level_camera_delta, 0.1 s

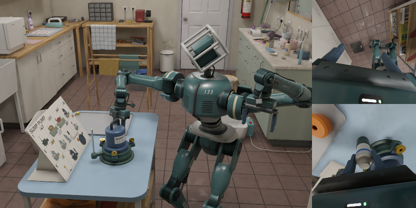R -208 831 1612, -9 99 -14, 81 -1 -59, 45. L 424 605 1215, 0 100 0, -80 0 59, 110. Base. Camera 924, 0 39 92, 100 0 0

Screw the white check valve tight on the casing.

R500500498501558501490 L500500500 B500500500
